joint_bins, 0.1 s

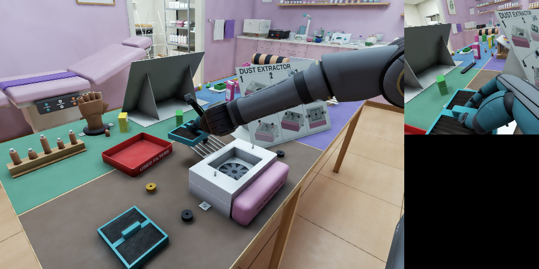R joints -21 48 -5 74 104 -43 -8, 704 77 124, 78 13 -61, 16 -99 -1, 1, tips 13 30 104, 14 49 105, 5 38 53. Torso joints 512. Base. Camera 254 505 428, 61 -63 -47, -71 -70 2

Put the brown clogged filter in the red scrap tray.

128 129 128 127 128 128 128 0 128 128 128 128 128 128 128 128 128 128 130 131 128
